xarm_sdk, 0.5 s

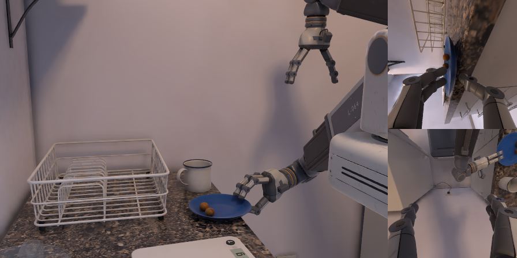R 574 63 329, 0 0 -100, 0 100 0, 126, tips 0 -75 146, 12 74 147, -12 74 147. L 441 324 17, -34 92 -19, 8 -17 -98, 22, tips 0 20 145, 12 -18 146, -12 -18 147. Camera -417 645 372, 96 -21 -18, -22 -98 0
right.set_servo_cartesian([574.1, 63.1, 329.1, -179.9, -0.1, -180.0])
right.set_gripper_position(850)
right.move_thumb(0.0, -74.9, 145.6)
right.move_index(11.5, 73.6, 146.7)
right.move_middle(-11.5, 73.6, 146.7)
left.set_servo_cartesian([440.8, 324.4, 16.5, -101.0, -0.8, 20.4])
left.set_gripper_position(145)
left.move_thumb(0.0, 20.3, 145.1)
left.move_index(11.5, -18.3, 146.3)
left.move_middle(-11.5, -18.4, 146.7)

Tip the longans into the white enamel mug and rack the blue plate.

right.set_servo_cartesian([574.1, 63.3, 329.1, -180.0, 0.0, -180.0])
left.set_servo_cartesian([436.3, 335.2, 13.7, -106.6, -0.4, 20.0])
left.set_gripper_position(151)
left.move_thumb(0.0, 20.1, 145.3)
left.move_index(11.5, -18.9, 145.8)
left.move_middle(-11.5, -18.9, 146.8)
